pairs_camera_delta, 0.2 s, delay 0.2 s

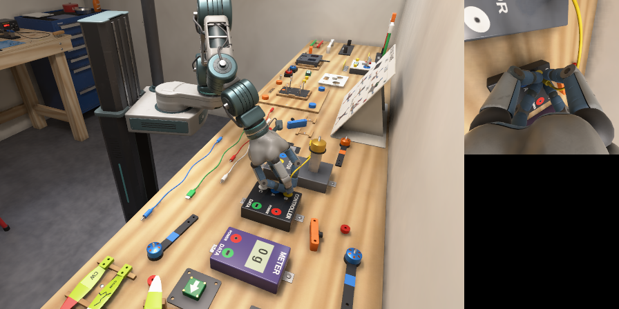R 143 81 802, 48 83 29, 14 25 -96, 8, tips 0 -9 154, 16 0 157, 0 18 157, -10 0 155. Base. Camera 570, 1 -84 -55

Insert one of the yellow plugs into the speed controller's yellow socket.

position x=+0 y=+2 z=+1 rotation rx=+0.1 ry=+0.0 rz=+0.0 grip=-8 thumb thumb_x=+0 thumb_y=+24 thumb_z=-18 index index_x=-44 index_y=+0 index_z=-37 middle middle_x=+0 middle_y=-44 middle_z=-36 ring ring_x=+38 ring_y=+0 ring_z=-34 | base forward=+0 left=+0 turn_left=+0.0
